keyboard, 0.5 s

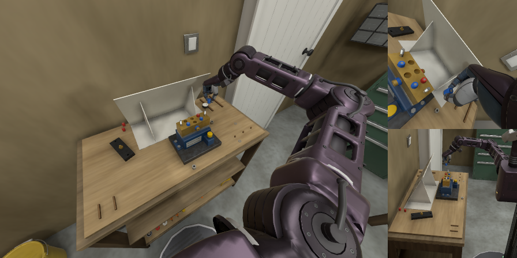R 65 318 470, 0 100 1, -76 -1 65, 4, tips 12 27 105, 13 51 106, 6 37 55, -8 35 50, -18 34 45. Base. Head -32 47. Camera 543, 0 73 68, 100 0 0

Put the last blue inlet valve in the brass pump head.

> a52 f14 s65 q1 x4
